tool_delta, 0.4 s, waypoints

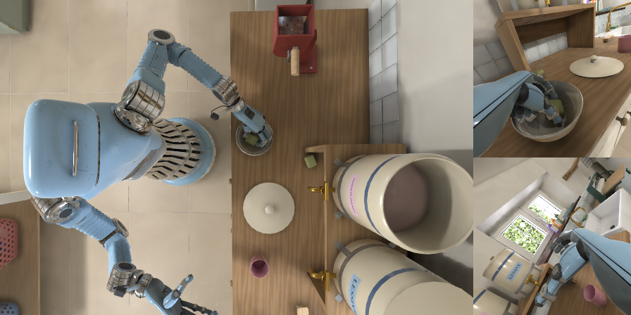R -119 716 -398, 86 -8 50, 51 1 -86, 108, tips 16 23 126, 25 155 127, 7 155 127, -11 156 122, -28 156 103. L 36 1031 82, -20 90 -39, -89 0 46, 47, tips 17 -59 128, 25 -122 127, 6 -123 127, -9 -64 58, -22 -63 51. Camera 1072, -2 100 0, 100 2 0

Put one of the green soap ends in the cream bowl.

R500500500 L500500499500500499508t500504500i500496500m500497500r500500500l500500500
